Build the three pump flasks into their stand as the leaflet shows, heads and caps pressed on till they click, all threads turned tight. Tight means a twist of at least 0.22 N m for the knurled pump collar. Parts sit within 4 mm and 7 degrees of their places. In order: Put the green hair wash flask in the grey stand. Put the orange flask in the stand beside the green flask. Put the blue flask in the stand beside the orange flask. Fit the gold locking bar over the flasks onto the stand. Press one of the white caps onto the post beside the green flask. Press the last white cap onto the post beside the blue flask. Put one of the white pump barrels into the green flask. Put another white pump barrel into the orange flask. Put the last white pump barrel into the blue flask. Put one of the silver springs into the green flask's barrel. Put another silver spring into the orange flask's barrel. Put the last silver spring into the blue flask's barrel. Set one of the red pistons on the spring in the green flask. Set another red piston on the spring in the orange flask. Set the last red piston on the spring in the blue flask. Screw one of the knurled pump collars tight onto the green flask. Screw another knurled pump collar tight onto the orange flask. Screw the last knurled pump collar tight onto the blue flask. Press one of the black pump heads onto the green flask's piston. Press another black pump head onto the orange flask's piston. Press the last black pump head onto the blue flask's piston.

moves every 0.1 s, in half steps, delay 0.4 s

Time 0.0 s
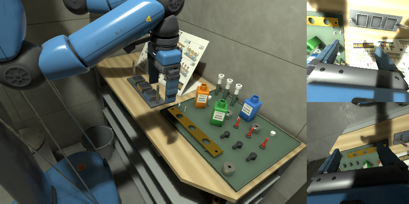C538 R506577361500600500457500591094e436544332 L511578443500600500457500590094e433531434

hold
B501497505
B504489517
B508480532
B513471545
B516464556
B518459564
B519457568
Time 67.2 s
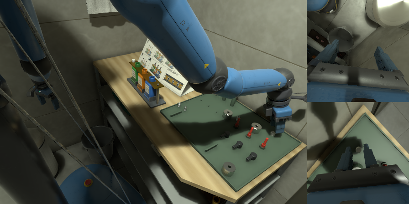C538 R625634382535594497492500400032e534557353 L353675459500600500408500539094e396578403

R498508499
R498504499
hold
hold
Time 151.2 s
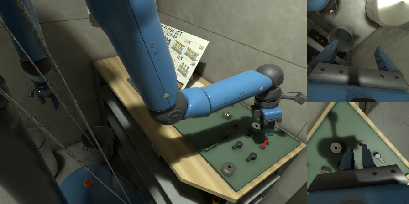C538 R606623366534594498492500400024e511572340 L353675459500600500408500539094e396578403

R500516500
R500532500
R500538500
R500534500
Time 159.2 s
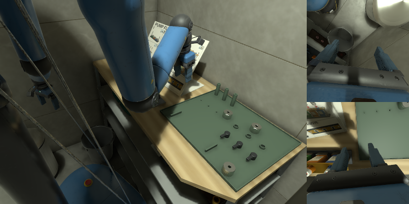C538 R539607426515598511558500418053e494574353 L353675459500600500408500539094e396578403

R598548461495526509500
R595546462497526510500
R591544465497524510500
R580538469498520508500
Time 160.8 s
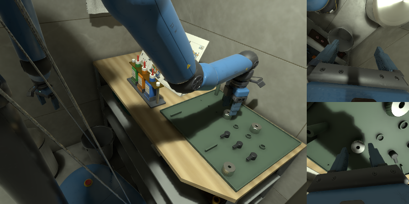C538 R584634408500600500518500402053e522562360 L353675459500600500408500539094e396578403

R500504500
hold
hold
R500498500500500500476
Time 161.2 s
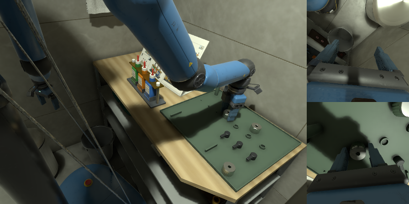C538 R584640408500600500518500402053e523561361 L353675459500600500408500539094e396578403

hold
hold
hold
hold
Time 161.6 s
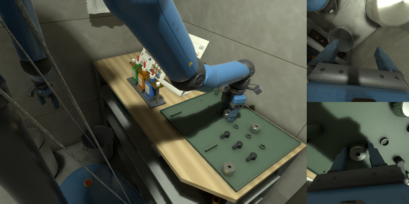C538 R584640408500600500518500402053e523561361 L353675459500600500408500539094e396578403

hold
hold
hold
R496474502
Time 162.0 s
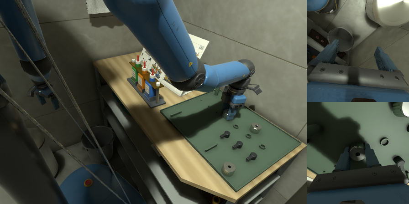C538 R584640408500600500518500402037e523561361 L353675459500600500408500539094e396578403

R487448506498496499500
R461432524498488499500
R435426541500480500500
R414432555499474502500
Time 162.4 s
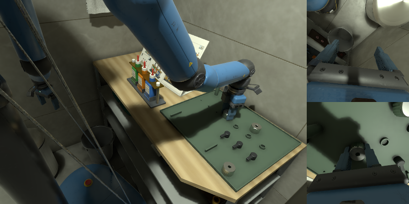C538 R584638408500600500518500402037e522562361 L353675459500600500408500539094e396578403

R405444561499472502500
R401454566499470502500
R399458565499468502500
R398460566501468503500
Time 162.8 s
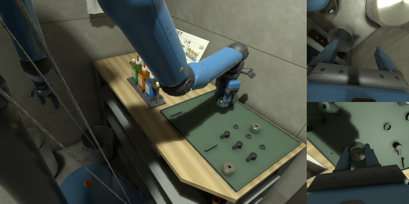C538 R571622416501600500531500405037e513566361 L353675459500600500408500539094e396578403

R398460566501470503500
R398458566500470500500
R398460566500468500500
R398462566499468502500
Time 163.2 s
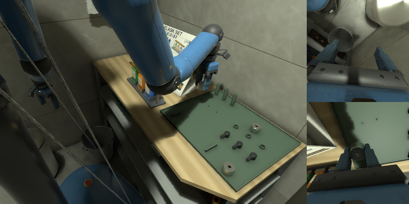C538 R549613431501600500553500415037e505567365 L353675459500600500408500539094e396578403

R398462566501470503500
R399462565502470501500
R399464565500470500500
R398468566500468500500
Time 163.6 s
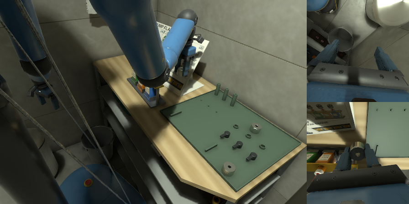C538 R527604445501600500571499430037e498565373 L353675459500600500408500539094e396578403

R398474566502468501500
R398482566502470501500
R402492564500470500500
R423502551500476500500
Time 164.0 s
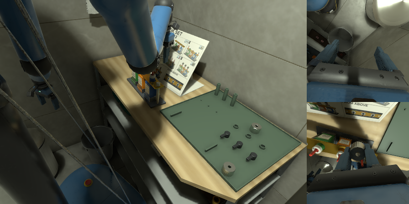C538 R504596460501600500586499449037e490559384 L353675459500600500408500539094e396578403

R446506534502484501500
R474506517501492503500
R494502506
hold
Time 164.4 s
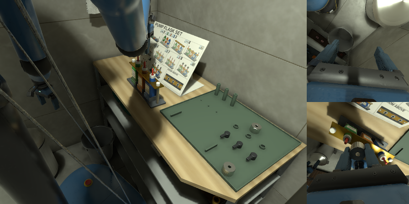C538 R483594473501600500595499469037e482550395 L353675459500600500408500539094e396578403

hold
hold
hold
R501510503
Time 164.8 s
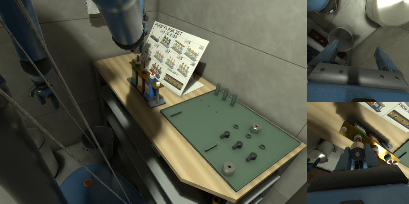C538 R480595476500600500596500472037e480548397 L353675459500600500408500539094e396578403

R503524506
R503532506
R501534503
R500528500
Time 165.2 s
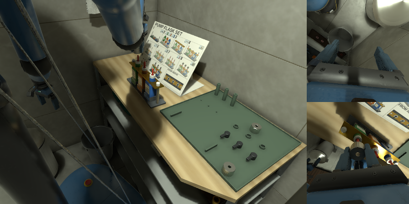C538 R480596476500600500596500472037e480548397 L353675459500600500408500539094e396578403

R501520498
R501514498
R500514500
R500520500
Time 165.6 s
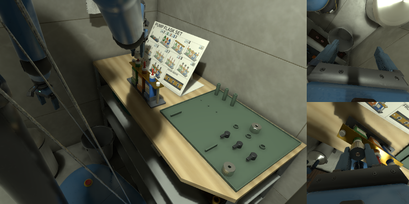C538 R480603477500600500596500472037e481548397 L353675459500600500408500539094e396578403

R500524500
R500526500
R500522500
R499514497
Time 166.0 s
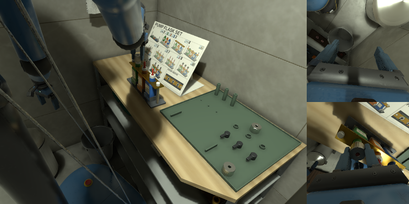C538 R480607477500600500596500472037e481548397 L353675459500600500408500539094e396578403

hold
hold
hold
R502504501500546500500
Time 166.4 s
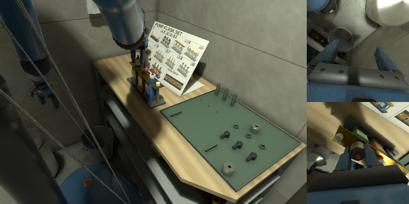C538 R480611477500600500596500472037e481548397 L353675459500600500408500539094e396578403

R502504501500590500500
R502504501500606500500
R503504499501608498500
R503504499500608500500
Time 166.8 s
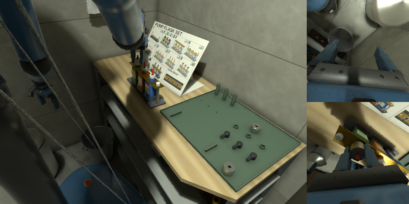C538 R480611477500600500591500459037e481548397 L353675459500600500408500539094e396578403

R503504499500606500500
R503504499498606499500
R501504498498608499500
R501504498500608500500
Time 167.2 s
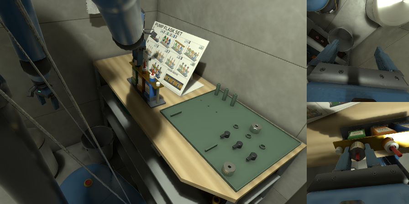C538 R480611477500600500533500406037e481548397 L353675459500600500408500539094e396578403

R502504497500608500500
R502504497498608499500
R501504498497608501500
R502504497499608502500
